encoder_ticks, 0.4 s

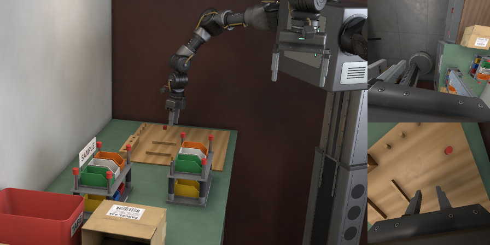R joints 67 73 -120 80 -36 -3 -31, 350 -638 84, 5 -6 -100, -76 -66 1, 36. L joints 152 49 -133 125 -76 35 -156, 400 370 545, 0 0 -100, 76 -65 0, 110. Torso joints 915. Base. Camera 1140 1410 840, -36 -87 -33, -93 37 4
2812,2876,684,2960,1641,2014,1694,36,3777,2605,532,3465,1178,2446,278,110,915,0,0,2048

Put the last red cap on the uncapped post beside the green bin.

2716,2814,686,2665,1715,2208,1711,36,3778,2605,532,3464,1178,2447,277,110,914,0,0,2048
